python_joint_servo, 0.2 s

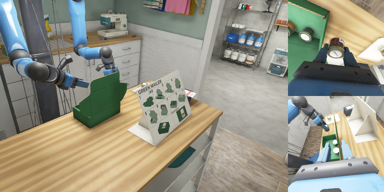R joints 8 30 76 63 -108 100, 590 -92 286, -6 87 -49, 100 6 -2, 36. L joints -5 -4 112 -6 -89 17, 479 209 130, 33 8 -94, -23 97 0, 49. Torso joints 818. Base. Camera 1361 -560 711, -56 67 -48, 74 67 8
right.servo_j([0.133, 0.518, 1.329, 1.108, -1.877, 1.744])
right.gripper.move(0.036)
left.servo_j([-0.079, -0.069, 1.952, -0.109, -1.551, 0.295])
left.gripper.move(0.049)
torso.move(0.818)
base.move(0.000, 0.000, 0.000)

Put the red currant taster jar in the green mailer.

right.servo_j([0.134, 0.518, 1.327, 1.108, -1.877, 1.743])
left.servo_j([-0.241, -0.038, 1.923, -0.131, -1.562, 0.387])
left.gripper.move(0.038)
